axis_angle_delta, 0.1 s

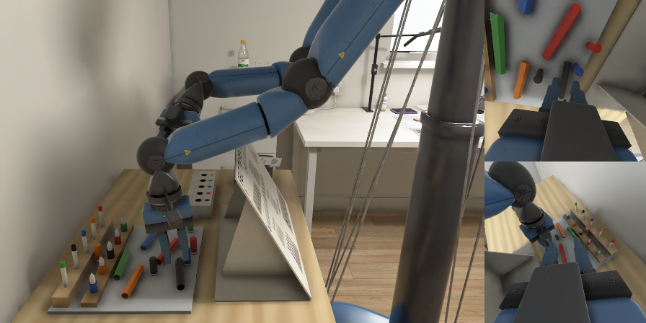R 592 187 1024, 28 75 -60, 94 -35 0, 34. L 540 325 856, -12 -3 -99, -97 -22 12, 26. Base. Camera 362 1054 1345, 5 -93 -35, -100 -6 1

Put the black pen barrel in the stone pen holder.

right position: 0.0 0.0 0.0
left position: -0.1 0.0 -1.0
base: 0.0 0.0 0.0
